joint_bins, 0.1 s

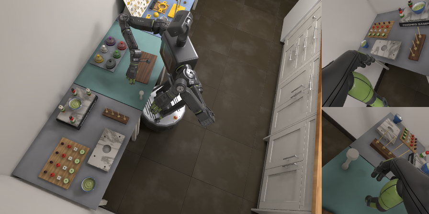R joints 86 34 -97 128 56 -57 48, 349 10 140, -3 1 -100, 56 83 -1, 43, tips 15 18 124, 24 76 125, 6 76 125, -10 40 66, -21 40 59. L joints 109 93 -57 132 -83 105 -131, 293 369 386, 0 -1 -100, -98 -19 0, 96, tips 15 12 123, 21 -106 124, 4 -106 125, -13 -107 122, -28 -104 102. Torso joints 428. Base. Camera 605 849 1593, -24 -35 -91, -94 32 12

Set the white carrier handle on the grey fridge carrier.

128 113 128 122 128 127 130 113 128 128 128 128 128 128 128 128 128 128 128 128 128 128 128 128 129 128 129 128 127 128 255 128 128 128 128 128 128 128 128 128 128 128 128 128 128 128 129 128 128 128
